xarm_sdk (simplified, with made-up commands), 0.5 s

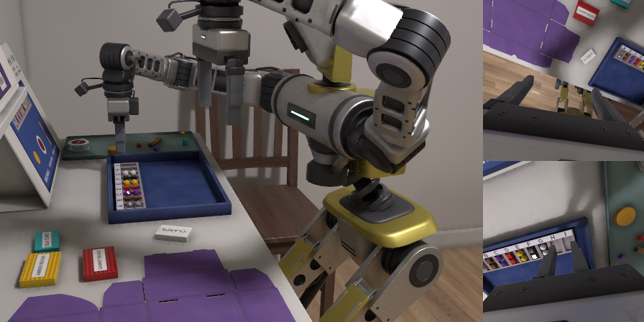R 440 -268 67, 0 0 -100, -22 -98 0, 28. L 378 205 263, 0 0 -100, 0 -100 0, 110. Base. Camera 674 960 456, -39 -86 -33, -92 40 2
right.set_servo_cartesian([440.3, -268.0, 67.1, 179.9, -0.2, -12.8])
right.set_gripper_position(213)
left.set_servo_cartesian([378.4, 205.1, 262.9, 180.0, 0.0, 0.0])
left.set_gripper_position(850)
base.move(0.0, 0.0, 0.0)

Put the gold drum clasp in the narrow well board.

right.set_servo_cartesian([463.9, -380.8, 67.1, 180.0, 0.1, -18.5])
left.set_servo_cartesian([378.4, 205.2, 263.2, 180.0, 0.0, 0.0])
base.move(-0.1, 0.0, 0.0)
